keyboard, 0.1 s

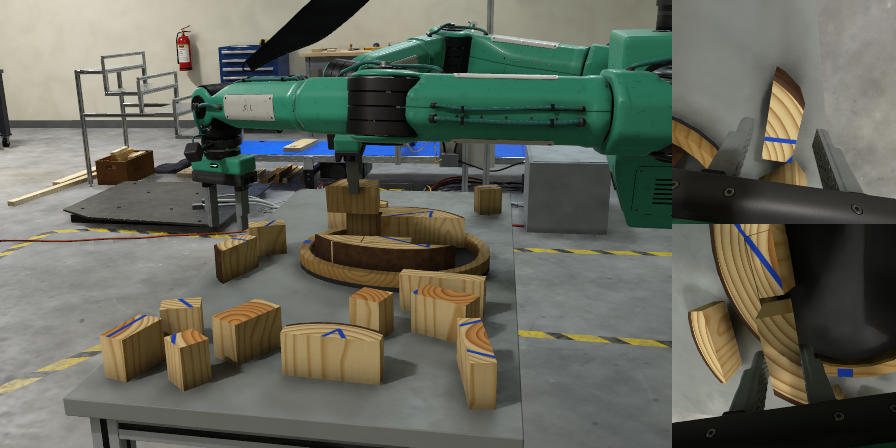R 29 312 1386, 5 96 27, -21 28 -94, 30. L -204 349 1264, 1 100 0, -85 1 53, 57. Camera 441, -1 27 96, 100 3 0

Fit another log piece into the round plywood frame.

R> f13 x30 L> d2 f9 w2
